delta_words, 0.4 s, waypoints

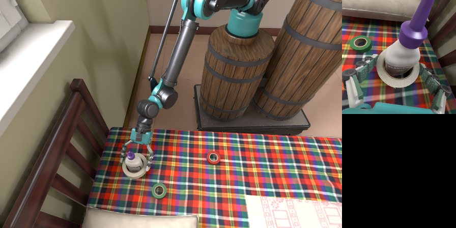R -172 805 322, -24 64 -73, -95 0 32, 107. Camera 851, -1 80 60, 100 2 0

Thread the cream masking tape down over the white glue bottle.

R down 25 tipaway 0 close 11
